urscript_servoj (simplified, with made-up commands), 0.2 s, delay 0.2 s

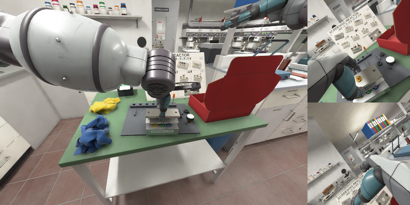R joints 80 60 8 134 -132 81 -77, 651 -363 452, 78 57 -26, 62 -75 24, 119, tips 21 -14 152, 30 130 154, 6 130 155. L joints 150 22 -102 122 67 -76 95, 627 -124 115, 5 -2 -100, -98 19 -5, 49, tips 20 -24 153, 34 -93 154, 9 -93 154. Torso joints 285. Camera 265 -17 405, 83 -16 -54, -19 -98 0
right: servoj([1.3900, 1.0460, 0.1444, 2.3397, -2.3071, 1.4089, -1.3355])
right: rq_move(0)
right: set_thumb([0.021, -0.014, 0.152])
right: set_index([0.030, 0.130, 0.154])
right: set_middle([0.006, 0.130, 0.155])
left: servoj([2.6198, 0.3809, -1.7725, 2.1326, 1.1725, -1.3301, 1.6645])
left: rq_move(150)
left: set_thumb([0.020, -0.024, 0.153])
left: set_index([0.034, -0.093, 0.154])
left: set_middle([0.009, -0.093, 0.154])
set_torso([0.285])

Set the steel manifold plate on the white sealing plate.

right: servoj([1.3893, 1.0463, 0.1459, 2.3405, -2.3065, 1.4093, -1.3354])
left: servoj([2.6059, 0.3869, -1.7735, 2.1377, 1.1632, -1.3259, 1.6771])
left: rq_move(182)
left: set_thumb([0.024, -0.062, 0.141])
left: set_index([0.032, -0.074, 0.150])
left: set_middle([0.008, -0.075, 0.149])
